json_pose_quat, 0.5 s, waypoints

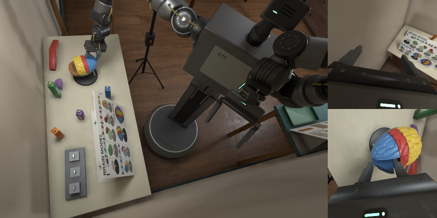R 206 -679 948, 28 -17 -94, 79 -52 33, 54. L 413 59 1430, 71 0 -71, -31 -90 -32, 110. Base. Camera 713 -112 1955, -43 -4 -90, -51 84 21
{"right": {"position": [0.206, -0.679, 0.948], "rotation": [0.143, 0.867, 0.470, 0.086], "gripper": 0.054}, "left": {"position": [0.413, 0.059, 1.430], "rotation": [0.088, -0.899, 0.210, -0.373], "gripper": 0.110}, "base": [0.000, 0.000, 0.000]}

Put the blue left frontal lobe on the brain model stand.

{"right": {"position": [0.205, -0.679, 0.942], "gripper": 0.051}}
